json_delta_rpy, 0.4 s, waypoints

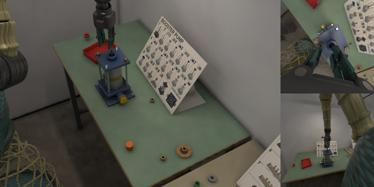R 473 -450 307, 0 1 -100, -14 -99 -1, 30. Base. Camera -584 -813 1112, 69 14 -71, 20 -98 0

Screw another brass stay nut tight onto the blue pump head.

{"arm": {"position": {"x": -18.1, "y": -102.5, "z": 29.4}, "rotation": {"roll": -0.2, "pitch": 0.3, "yaw": 13.9}}}
